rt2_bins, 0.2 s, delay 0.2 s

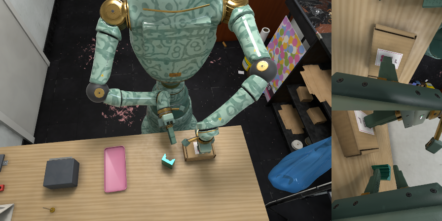R 460 -45 92, 94 17 -31, 30 6 95, 32. L 491 76 62, 0 -1 -100, -100 -1 0, 0. Base. Camera 835 -124 1046, -49 6 -87, 11 99 0

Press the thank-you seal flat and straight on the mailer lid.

0 129 124 129 128 128 129 151 128 129 132 128 128 128 255 128 128 128
